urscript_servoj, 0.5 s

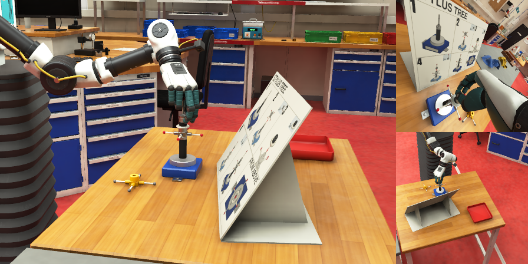R joints 43 -8 69 -40 -92 58, 607 -261 154, 1 -1 -100, 46 -89 1, 3, tips 27 49 117, 23 67 125, 6 68 125, -10 40 62, -21 39 56. Torso joints 408. Base. Camera 619 -1397 437, 2 96 -28, 100 -1 2
servoj([0.7468, -0.1346, 1.1967, -0.6988, -1.6130, 1.0193])
rq_move(247)
set_thumb([0.027, 0.049, 0.117])
set_index([0.023, 0.067, 0.125])
set_middle([0.006, 0.068, 0.125])
set_ring([-0.010, 0.040, 0.062])
set_little([-0.021, 0.039, 0.056])
set_torso([0.408])
set_base([0.000, 0.000, 0.0000])

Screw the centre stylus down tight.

servoj([0.7338, -0.1438, 1.2232, -0.7006, -1.6286, 1.0035])
rq_move(83)
set_thumb([0.003, -0.007, 0.120])
set_index([0.024, 0.073, 0.126])
set_middle([0.006, 0.075, 0.125])
set_ring([-0.010, 0.040, 0.065])
set_little([-0.021, 0.039, 0.059])
